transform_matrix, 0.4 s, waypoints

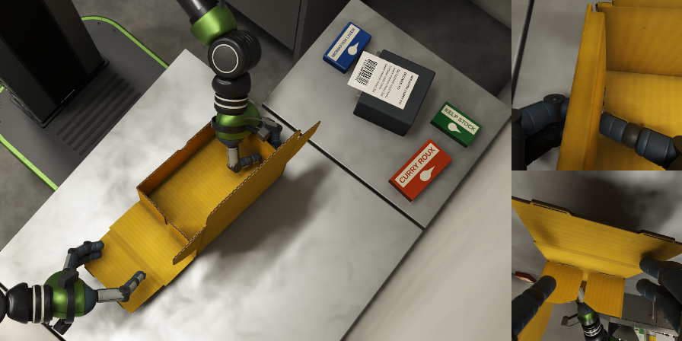R 496 -244 854, 5 73 -68, -95 -17 -25, 80, tips 0 -49 146, 12 50 147, -12 46 146. L 554 87 785, 57 1 -82, -1 -100 -3, 3, tips 0 8 125, 12 -12 129, -12 -12 126. Base. Camera 764 -189 2030, -16 19 -97, 76 65 1
right matrix: 0.301 -0.952 0.052 0.496 -0.663 -0.170 0.729 -0.244 -0.686 -0.254 -0.682 0.854; gripper: 0.080; thumb: 0.000 -0.049 0.146; index: 0.012 0.050 0.147; middle: -0.012 0.046 0.146
left matrix: 0.819 -0.011 0.574 0.554 -0.024 -1.000 0.014 0.087 0.573 -0.025 -0.819 0.785; gripper: 0.003; thumb: 0.000 0.008 0.125; index: 0.012 -0.012 0.129; middle: -0.012 -0.012 0.126
base: 0.000 0.000 0.000

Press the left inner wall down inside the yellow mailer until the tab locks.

right matrix: 0.525 -0.847 0.081 0.498 -0.676 -0.357 0.645 -0.250 -0.518 -0.393 -0.760 0.854; gripper: 0.048; thumb: 0.000 -0.033 0.131; index: 0.012 0.031 0.131; middle: -0.012 0.033 0.133
left matrix: 0.815 -0.023 0.580 0.552 -0.025 -1.000 -0.004 0.086 0.579 -0.011 -0.815 0.770; gripper: 0.000; thumb: 0.000 -0.001 0.119; index: 0.012 -0.001 0.125; middle: -0.012 -0.001 0.124
